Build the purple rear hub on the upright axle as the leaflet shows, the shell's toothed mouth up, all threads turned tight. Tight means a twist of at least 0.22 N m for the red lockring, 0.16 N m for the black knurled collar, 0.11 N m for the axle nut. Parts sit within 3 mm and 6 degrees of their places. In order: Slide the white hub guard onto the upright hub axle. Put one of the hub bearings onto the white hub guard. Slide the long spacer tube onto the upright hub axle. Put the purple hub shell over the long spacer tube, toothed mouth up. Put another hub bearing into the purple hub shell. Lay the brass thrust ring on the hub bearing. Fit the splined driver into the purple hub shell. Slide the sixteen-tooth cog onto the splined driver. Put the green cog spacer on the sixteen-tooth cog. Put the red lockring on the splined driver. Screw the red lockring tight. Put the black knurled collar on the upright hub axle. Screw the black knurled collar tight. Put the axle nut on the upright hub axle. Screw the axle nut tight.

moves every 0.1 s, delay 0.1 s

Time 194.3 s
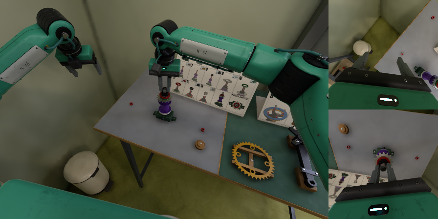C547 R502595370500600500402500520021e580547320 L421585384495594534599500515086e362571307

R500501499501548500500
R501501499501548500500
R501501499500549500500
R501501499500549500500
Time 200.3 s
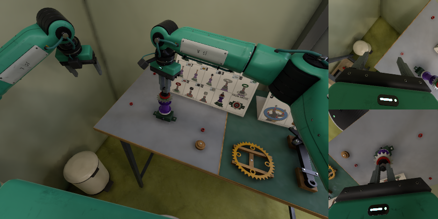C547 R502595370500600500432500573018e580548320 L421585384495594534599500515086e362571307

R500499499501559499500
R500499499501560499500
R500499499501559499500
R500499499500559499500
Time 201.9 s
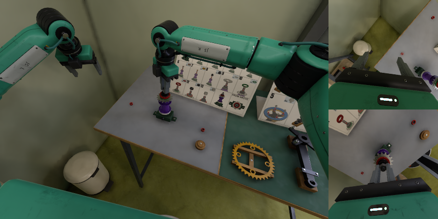C547 R502595370499600500539500408018e581542319 L421585384495594534599500515086e362571307

R501499499500536499500
hold
hold
hold
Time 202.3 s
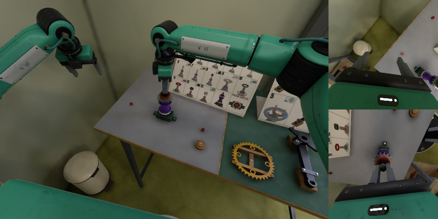C547 R502595370499600500498500400018e580540319 L421585384495594534599500515086e362571307

R501499499500476500511
R501499499499452500500
R501500499499441500500
R501499498500441500500
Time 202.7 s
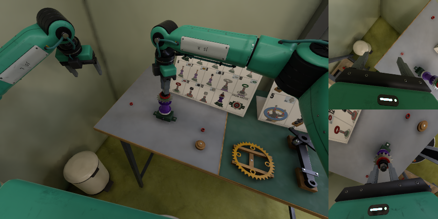C547 R502595370500600499541499409029e580541319 L421585384495594534599500515086e362571307

R501498498500440501500
R501499498499440501500
R501500499499441501500
R500499499500441501500
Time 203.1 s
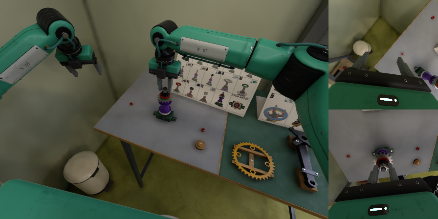C547 R502595370500600499596499473029e580543319 L421585384495594534599500515086e362571307

R500499499500441501500
R501499498500441501500
R501499498500440501500
R501499498500440501500
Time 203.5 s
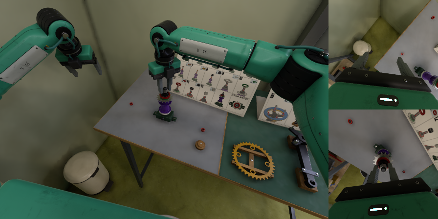C547 R502595370500600499583500556029e580545319 L421585384495594534599500515086e362571307

R501499499500441500500
R501499499499441500500
R501499498499441501500
R501499498499441501500
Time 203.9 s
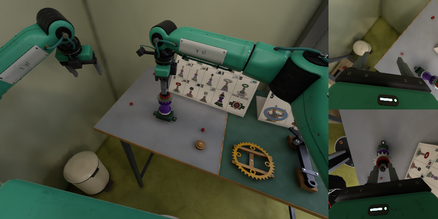C547 R502595370501600500509500600029e580546320 L421585384495594534599500515086e362571307

R501499499500441501500
R501499499500441501500
R501499498499440501500
R501499498499440501500
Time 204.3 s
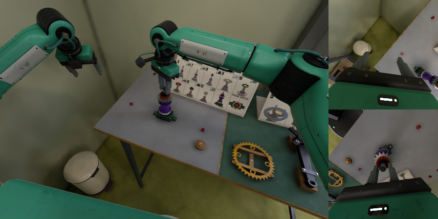C547 R502595370500600500430500571029e580547320 L421585384495594534599500515086e362571307

R500499499499441501500
R501499499499441500500
R501499498500441500500
R501499498500449501471
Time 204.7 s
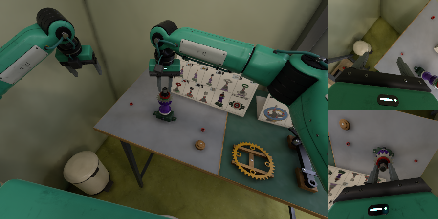C547 R502595370501600500400501492029e580548320 L421585384495594534599500515086e362571307

R501499499500489500500
R501499499500533499500
R501499499501555499500
R501499499501559499500
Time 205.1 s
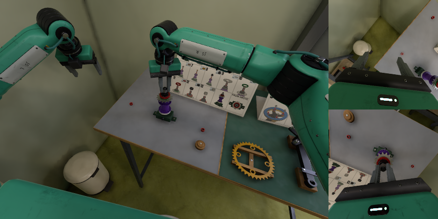C547 R502595370500600499400500495018e580548320 L421585384495594534599500515086e362571307

R501499499501559499500
R500499499501559499500
R500499499501559499500
R500499499501560499500
